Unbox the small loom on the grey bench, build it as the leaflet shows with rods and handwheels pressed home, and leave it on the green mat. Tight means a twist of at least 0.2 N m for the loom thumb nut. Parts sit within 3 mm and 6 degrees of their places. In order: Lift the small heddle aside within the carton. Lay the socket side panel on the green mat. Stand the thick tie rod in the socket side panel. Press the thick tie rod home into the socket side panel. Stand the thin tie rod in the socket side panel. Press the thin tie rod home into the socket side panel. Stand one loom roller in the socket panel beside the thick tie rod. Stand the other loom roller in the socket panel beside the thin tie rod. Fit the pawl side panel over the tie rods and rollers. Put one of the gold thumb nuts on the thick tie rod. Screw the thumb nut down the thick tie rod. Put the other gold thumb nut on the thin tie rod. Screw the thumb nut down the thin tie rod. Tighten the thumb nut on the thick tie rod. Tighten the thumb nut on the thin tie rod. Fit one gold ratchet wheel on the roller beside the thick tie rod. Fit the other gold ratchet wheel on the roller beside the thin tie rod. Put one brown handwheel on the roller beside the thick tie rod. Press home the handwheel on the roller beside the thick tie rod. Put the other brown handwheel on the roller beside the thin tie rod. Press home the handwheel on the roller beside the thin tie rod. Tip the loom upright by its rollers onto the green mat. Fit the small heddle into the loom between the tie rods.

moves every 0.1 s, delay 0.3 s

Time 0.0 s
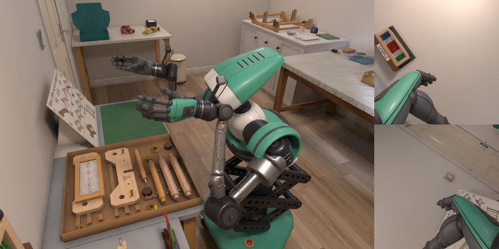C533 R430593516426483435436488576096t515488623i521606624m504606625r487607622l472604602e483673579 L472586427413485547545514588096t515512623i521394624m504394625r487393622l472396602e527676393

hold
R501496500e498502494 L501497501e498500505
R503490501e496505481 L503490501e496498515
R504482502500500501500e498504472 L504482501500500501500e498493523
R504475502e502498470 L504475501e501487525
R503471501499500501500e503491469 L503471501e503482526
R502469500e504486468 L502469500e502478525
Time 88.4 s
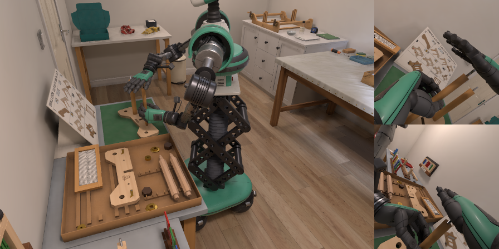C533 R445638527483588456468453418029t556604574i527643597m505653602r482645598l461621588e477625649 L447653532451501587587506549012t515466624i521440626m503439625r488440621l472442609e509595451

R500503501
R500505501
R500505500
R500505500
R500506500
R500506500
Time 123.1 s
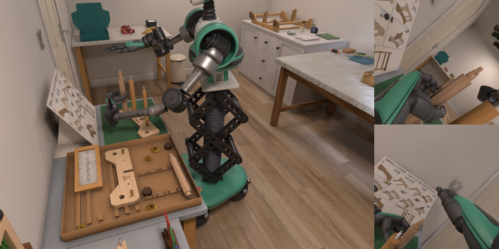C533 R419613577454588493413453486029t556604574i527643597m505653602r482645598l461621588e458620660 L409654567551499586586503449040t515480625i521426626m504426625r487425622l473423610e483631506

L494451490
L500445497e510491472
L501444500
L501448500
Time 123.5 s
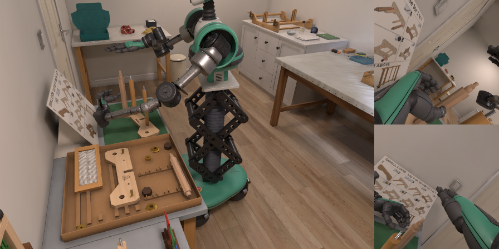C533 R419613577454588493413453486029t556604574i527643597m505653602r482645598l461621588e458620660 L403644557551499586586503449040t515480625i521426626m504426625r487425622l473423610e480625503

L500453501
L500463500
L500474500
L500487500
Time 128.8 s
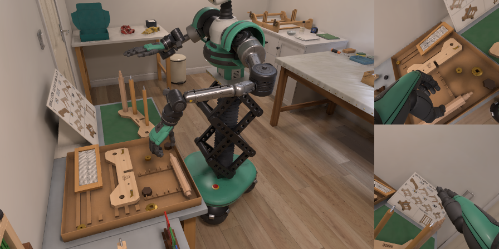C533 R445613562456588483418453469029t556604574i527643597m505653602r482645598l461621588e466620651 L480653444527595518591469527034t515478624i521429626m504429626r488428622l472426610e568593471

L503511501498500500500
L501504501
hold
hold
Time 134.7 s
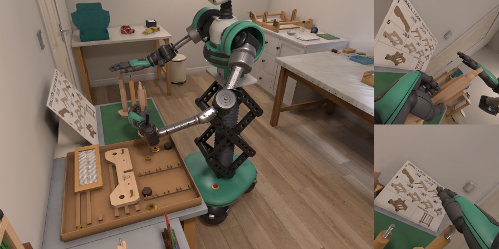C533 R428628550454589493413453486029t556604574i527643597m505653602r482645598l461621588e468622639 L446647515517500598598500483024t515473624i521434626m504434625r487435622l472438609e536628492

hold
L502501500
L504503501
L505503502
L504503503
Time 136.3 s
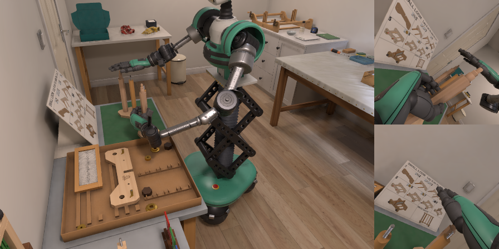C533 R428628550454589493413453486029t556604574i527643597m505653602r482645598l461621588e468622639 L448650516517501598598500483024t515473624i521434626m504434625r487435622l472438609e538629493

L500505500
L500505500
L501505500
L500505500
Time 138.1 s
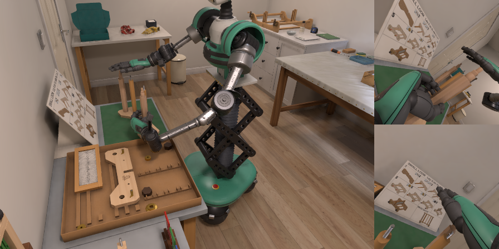C533 R428628550454588492413453486029t556604574i527643597m505653602r482645598l461621588e468622639 L448654516517501598598501483026t515474624i521433626m504433626r487434622l472438609e536630494

Lt500504500i500495500m500496500r500495500l500494500
Lt500506500i500494500m500494500r500493500l500489500
Lt500504500l500490500
hold
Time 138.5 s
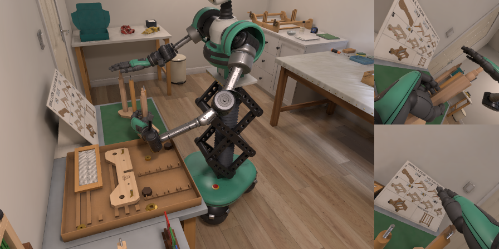C533 R428628550454589493413453486029t556604574i527643597m505653602r482645598l461621588e468622639 L448655516517501598598501483032t515477624i521430626m504430626r487431622l472433609e536630494

hold
hold
hold
hold
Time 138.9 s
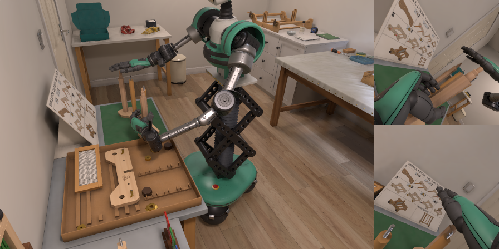C533 R428628550454588492413453486029t556604574i527643597m505653602r482645598l461621588e468622639 L448654516517501598598501483040t515481624i521425626m504425626r487425622l472423609e536630494

L497498488499500500500t500503501i500497500m500497500r500497500l500497500
L496496476498500499500t500502501i500498500m500498500l500498500
L500493466494498499500t500506500i500495500m500495500r500494500l500494500
L508493465489497499500t500501500i500499500m500499500r501499500l500499500
L520493473484496499500t500506500i500494500m500495500r501495500l500495500
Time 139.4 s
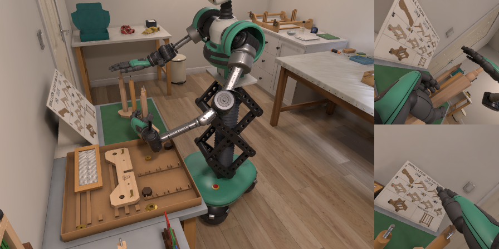C533 R428628550454588492413453486029t556604574i527643597m505653602r482645598l461621588e468622639 L447654513517501598599500483044t515482625i521424626m504424626r487424622l472422609e533628494

L530494485481496499500t500501500i500499500m500499500r500499500l500499500
L535496491481495499500t500507500i500494500m500494500r500493500l500494500e562484471
L532496488481495499500t500502500i500498500m500498500r500498500l500498500
L522496481481495498500t500507500i500493500m500493500r500493500l501497500
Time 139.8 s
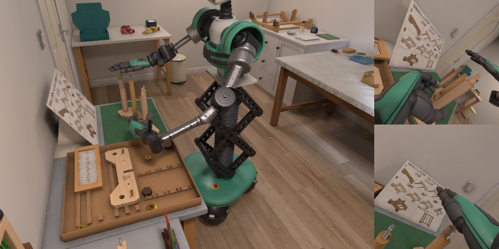C533 R427628550454589492413454486029t556604574i527643597m505653602r482645598l461621588e468622639 L451652501513518598599496487053t515487625i521419626m504419626r488419622l472417610e545624486

L511496473481496498500t500503500i500497500m500497500r500497500l500498499
L501497468481496499500t500508500i500493500m500492500r500493500l500494498
L496498466481495499500t500504499i500497499m500496499r500496500
L495497467481495499500t500505499i500495499m500495499r500495500l500493497
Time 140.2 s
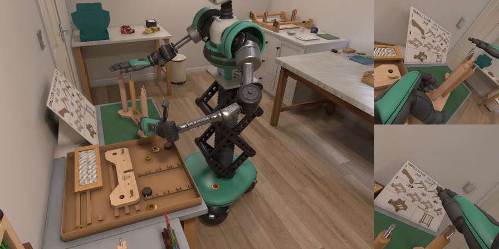C533 R428627550454588492413453486029t556604574i527643597m505653602r482645598l461621588e468622639 L462652494507544590600492496063t515492625i521414626m504414626r488413622l472412610e561614477

L494497467481495499500m500497500l499494498
L493497468480495498500
L491498468480495498500
L489498469480495499500
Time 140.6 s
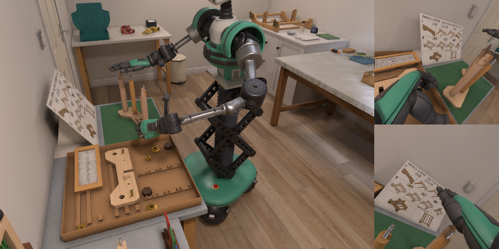C533 R428628550454589493413453486029t556604574i527643597m505653602r482645598l461621588e468622639 L461651480502566576599490505075t514498624i521408625m504408625r488407622l473410609e561608475

L485500471481495499500
L481500473481495499500
L478501476480495499500
L475502478480495499500
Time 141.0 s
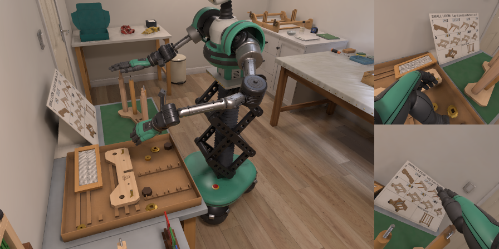C533 R428628550454588493413453486029t556604574i527643597m505653602r482645598l461621588e468622639 L457652466499584555598491515077t515499624i521407625m504406625r488407622l472405607e558605474

L473504481480495499500
L471504483480495499500
L471505484481495499500
L473512486482496499500e475500507
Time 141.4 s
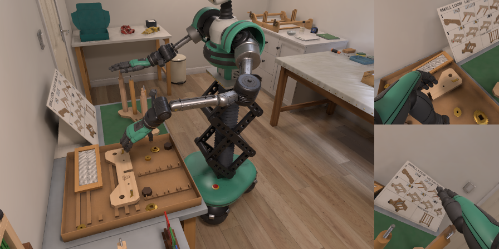C533 R428628550454588493413453486029t556604574i527643597m505653602r482645598l461621588e468622639 L448653455498595531597494524078t515499624i521407625m504406625r488407622l472405607e550605475

L478520489485496499500
L488523494490498499500
L496522499495499500500
L500514501
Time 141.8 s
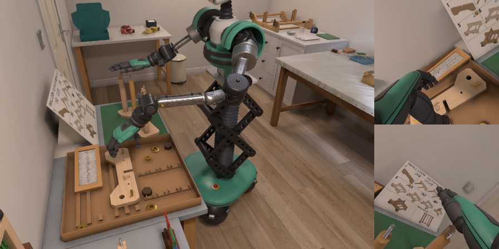C533 R428628550454588493413453486029t556604574i527643597m505653602r482645598l461621588e468622639 L437657448499600505595499531078t515499624i521407625m504406625r488406622l472405607e540606478

hold
L500500500
hold
L500501501
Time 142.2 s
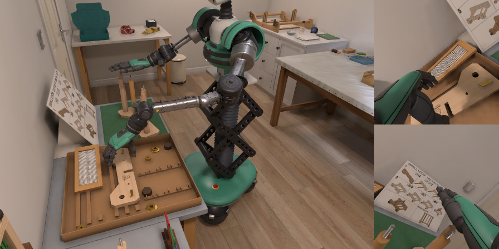C533 R428628550454589493413453486029t556604574i527643597m505653602r482645598l461621588e468622639 L435663447499600499595501532078t515499624i521407625m504406625r488406622l472405607e539608479

L501508502
L501517503501500499500
L501525502
L500527502
L501526501
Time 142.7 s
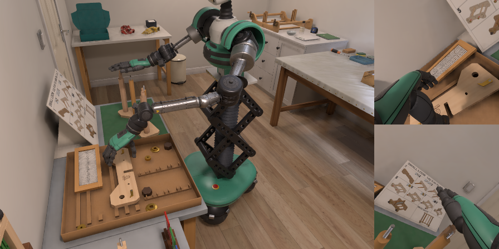C533 R428628550454588492413453486029t556604574i527643597m505653602r482645598l461621588e468622639 L435666447500600499595501532078t515499624i521407625m504406625r488406622l472405607e538609480

L500521501
L500516500
L500510500
L500505500
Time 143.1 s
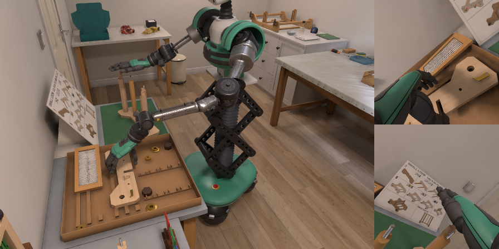C533 R428628550454589493413453486029t556604574i527643597m505653602r482645598l461621588e468622639 L435676448500600500595500532078t515499624i521407625m504406625r488406622l472405607e536612482

hold
hold
hold
hold
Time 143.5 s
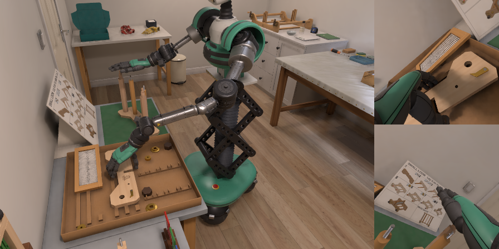C533 R428628550454589493413453486029t556604574i527643597m505653602r482645598l461621588e468622639 L435680448500600500595500532078t515499624i521407625m504406625r488406622l472405607e535614483

Lt500495501i500505501m500503500r500502500l500502501
Lt500493501i500507501m500505500r500504500l500504502
Lt500494500i500506500l500505502
Lm500505500r500504500
Lt500498500i500504500m500505500r500504500l500505500
Lt500496500i500505500m500505500r500504500
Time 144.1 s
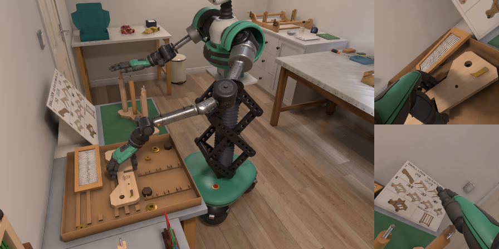C533 R428628550454589492413453486029t556604574i527643597m505653602r482645598l461621588e468622639 L435680448500600500595500532066t515493625i521413626m504411625r488410622l472409609e535614483

Li499500500m500505500r500505500l500504500
Lt501495500i500502500m500501500r500507500l500504500
Lt501482498i500510499m500504499
Lt502469495i500517498m500508498r500503499
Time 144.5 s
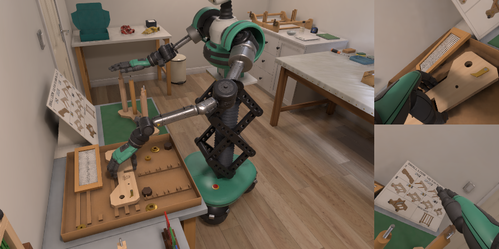C533 R428628550454589493413453486029t556604574i527643597m505653602r482645598l461621588e468622639 L435680447500600500595500532061t515492625i521415625m504415626r488415622l472415609e535614483

Lt502465493i499518498m500509498r500504499
Lt502464492i499520497m501511498l500501500
Ll500502500
hold
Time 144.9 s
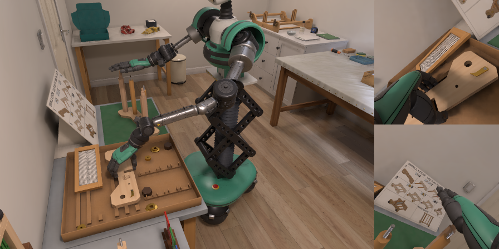C533 R428628550454589493413453486029t556604574i527643597m505653602r482645598l461621588e468622639 L435680447500600500595500532058t515490624i521417625m504416625r487416622l472419609e535614483

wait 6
L500488500
L501477500t500465492r501505500
L500465500
L501462501
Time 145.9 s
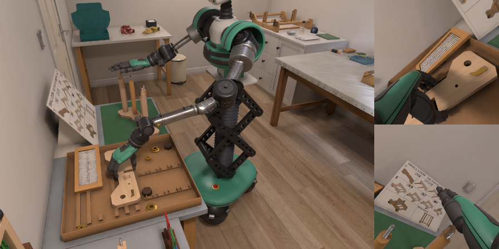C533 R428628550454589493413453486029t556604574i527643597m505653602r482645598l461621588e468622639 L435680448501600500595500532058t516489624i521416625m504416625r487416621l472420609e536613483

L500465501
L500475500
L500486500
L500494500
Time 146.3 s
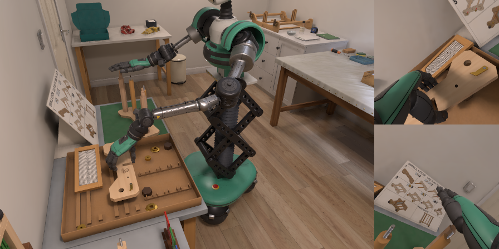C533 R428628550454589493413453486029t556604574i527643597m505653602r482645598l461621588e468622639 L435667448500600500595500532058t515489624i521417625m504416625r488416622l472420609e539609480

hold
hold
hold
hold
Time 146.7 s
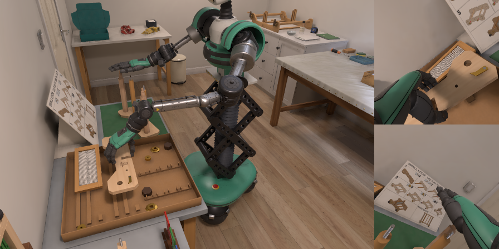C533 R428628550454589493413453486029t556604574i527643597m505653602r482645598l461621588e468622639 L435662448500600500595500532058t515489624i521416625m504416625r488416622l472420609e539608479

R501495500e506504498 L500494500e500496500
R501488500e513505495 L500487500e500493503
R501480500e518500494 L500478500e499489506
R501474501e519494493 L501474500e499486507
R501472501e518491492 L501470501e499483507
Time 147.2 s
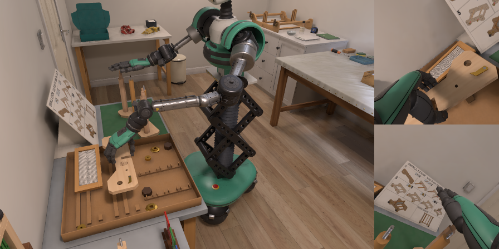C533 R428626550454589493413454486029t556604574i527643597m505653602r482645598l461621588e470623638 L435660447500600500595500532058t515489624i521416625m504416625r488416622l472420609e539607479

R500476501e516489494 L501474500e499483506
R500478500e514487496 L499477500e498482506
R500479500e512486497 L500480500e498482506
R501480500e512485497 L499480501499500501500e499482505
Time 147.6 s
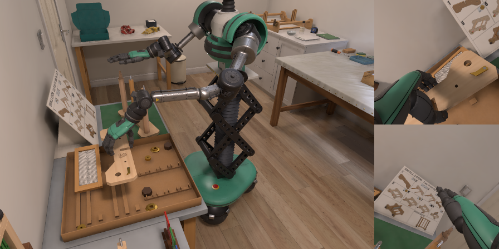C533 R428615550454589493413454486029t556604574i527643597m505653602r482645598l461621588e477620635 L435649448500600500595500532058t515489624i521417625m504416625r488416622l472420609e538600482

R500479501e512485497 L501478500e499481505
R501479500e512484497 L500477500e498480505
R500478501e512484496 L500477500500500500500e497480505
R500480500e513485496 L500479500e497480505
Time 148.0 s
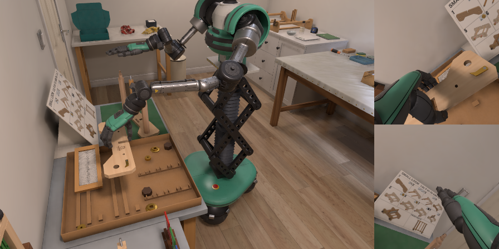C533 R428606550454589493413454486029t556604574i527643597m505653602r482645598l461621588e482614633 L435641447500600500595500533058t515489624i521417625m504416625r488416622l472420609e537593484

R500478500e514485494 L500478501e497481505
R500480500e515486494 L500478500e497481506
R500483501e517487494 L501482500e497483506
R500489501e517493494 L501489501e497488506
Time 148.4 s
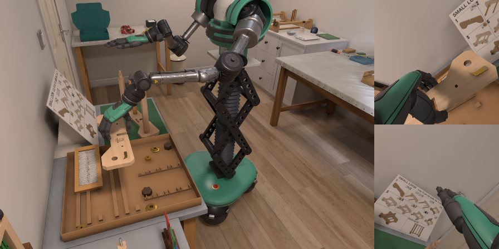C533 R428598550454589493413454486029t556604574i527643597m505653602r482645598l461621588e487607631 L435632447500600500595500532058t515489624i521417625m504416625r488416622l472420609e536585486

R501496500e514499495 Le498496504
Re507503497
L500500500
hold
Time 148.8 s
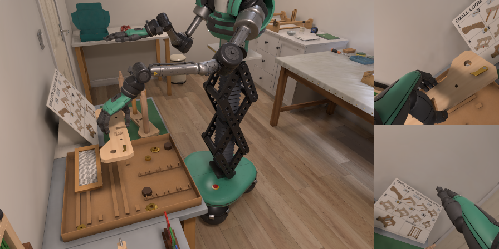C533 R428593550454589493413454486029t556604574i527643597m505653602r482645598l461621588e493603629 L435628448500600500595500532058t515489624i521417625m504416625r488416622l472420609e535580489

hold
R502506509500497500500e496503516 L501495512500499500500
R504515519500495500500e492506535 L501493524500498500500
R505526531500491500500e495509554 L500491539500498500500
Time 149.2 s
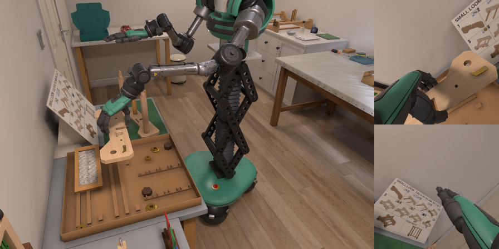C533 R428593550454589493413454486029t556604574i527643597m505653602r482645598l461621588e494604628 L435628447500600500595500532058t515489624i521417625m504416625r488416622l472420609e535581489

R506531537500489500500e504511562 L499490548500497500500
R507536541500487500500e513510568 L499489554500496500500
R508537542500486500500 L500489556500496499500
R508535539500487500500 L500489556500496499500t499465492i501520497m500511498
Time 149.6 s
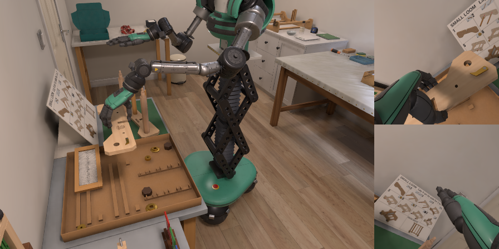C533 R429603560455588488415453476029t556604574i527643597m505653602r482645598l461621588e493607647 L435626461500600500593500535058t515489624i521417625m504416625r488416622l472420609e540584489

R507531535500488500500 L500489556501496500500
R506524527500491500500 L499489556501496500500
R504517520500494500500 L499489555501496500500
R502509510 L499489555500496500500
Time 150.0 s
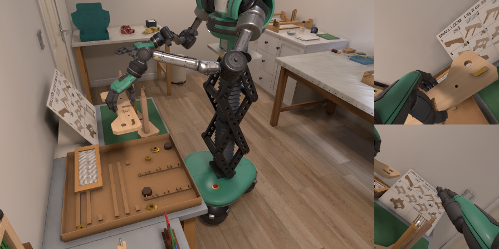C533 R433617575457588480421453461029t556604574i527643597m505653602r482645598l461621588e500608673 L435622483500600500591500541058t513489624i522417625m504416625r488416622l472420609e541589491

R500503504 L499489555500496500500t503465492r500505499
L499489555501496499500
L499489555501496499500
L499490556500497500500e479503520
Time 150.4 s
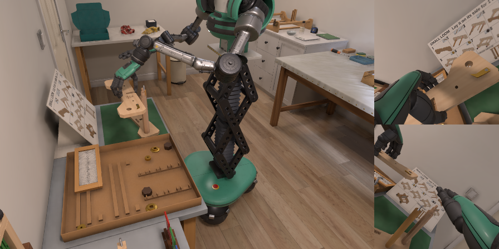C533 R434622581458588477423453456029t556604574i527643597m505653602r482645598l461621588e503605681 L434618506500600500588500547058t513490624i522417625m504416625r488415622l472420609e537592497

L500489556500497500500
L500489556501496500500
L500490554501496499500
L499496548500497500500
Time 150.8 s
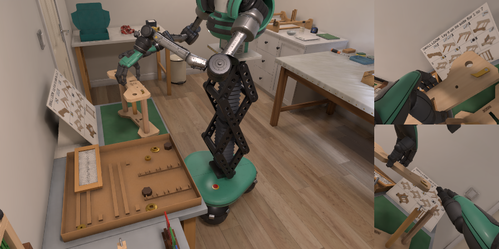C533 R434622581458588478423453457029t556604574i527643597m505653602r482645598l461621588e503606681 L434614528500600501586500551058t514490624i522417625m504416625r488416621l472420609e528594505

L499502539500498500500t503464492
L500510523
L500513508
L501510499
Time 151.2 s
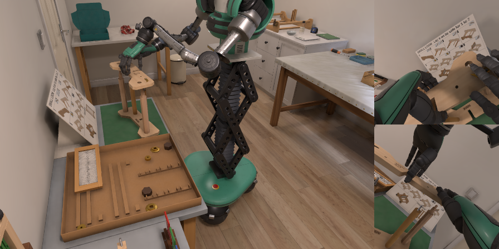C533 R434621581458588478423453457029t556604574i527643597m505653602r482645598l461621588e503606681 L434613548500600501583499555058t514490624i522417625m504416625r488416621l472420609e521595516

L501503499500500500500
hold
hold
Lt504464492i498519497
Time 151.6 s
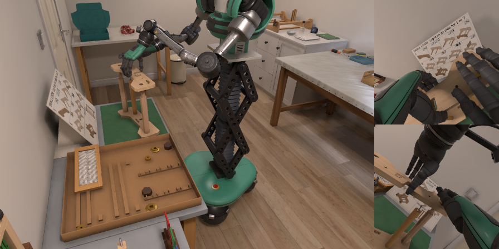C533 R434621581458588478423453457029t556604574i527643597m505653602r482645598l461621588e503606681 L434617550500600502583499556058t514490624i522417625m504416625r488416621l472420609e522597518

hold
L500500500499499500500
L501503501498498500500
L501505502498498499500
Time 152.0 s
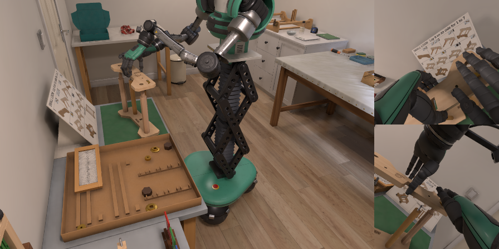C533 R434621581458588478423453457029t556604574i527643597m505653602r482645598l461621588e503606681 L434617550501600502583499556058t516489624i521417625m504416625r488416621l472420609e522597518

L501506502498498499500
L500506501
L500506500499499500500
L500504500t501465492i500520498r500505500
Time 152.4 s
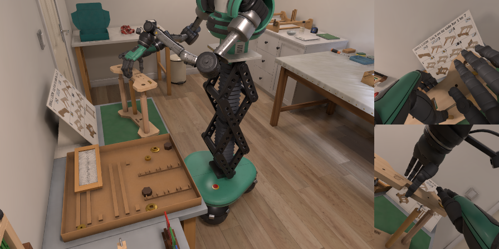C533 R434621581458588478423453457029t556604574i527643597m505653602r482645598l461621588e503606681 L434619551501600499582499558058t516489624i521417625m504416625r488416621l472420609e521597519

hold
hold
L501499500
hold
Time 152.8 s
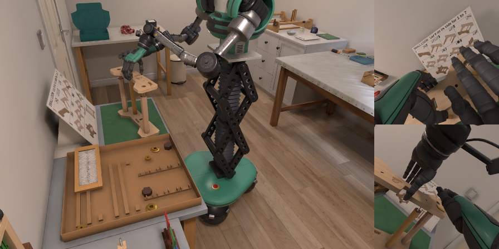C533 R434621581458588478423453457029t556604574i527643597m505653602r482645598l461621588e503606681 L434621551501600498581500558058t516489624i521416625m504416625r488416622l472420609e521597520

hold
L501499500500502500500t500465492
L502499500499503500500
L502499500499503500500
L501499500499502500500
hold
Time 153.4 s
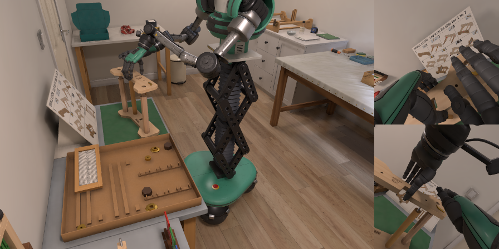C533 R434621581458588478423453457029t556604574i527643597m505653602r482645598l461621588e503606681 L434621551501600498582500557058t516489624i521417625m504416625r488416622l472420609e522598519

hold
hold
L500500500
L499503500
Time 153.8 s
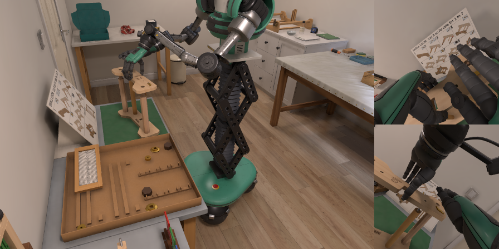C533 R434621581458588478423453457029t556604574i527643597m505653602r482645598l461621588e503606681 L434621551501600497583500555058t515489624i521417625m504416625r488416622l472420609e522598518

L500505501e501499498
L500505501
L500504500
L500506500
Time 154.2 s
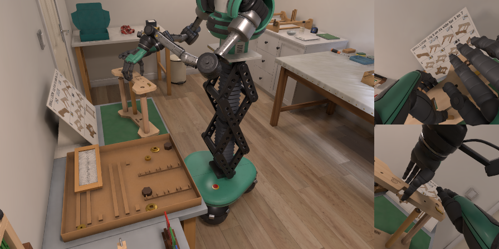C533 R434621581458588478423453457029t556604574i527643597m505653602r482645598l461621588e503606681 L434623551502600497583500555058t515489624i521417625m504416625r488416622l472420609e522598518

L501499500
hold
Lt500465492
hold
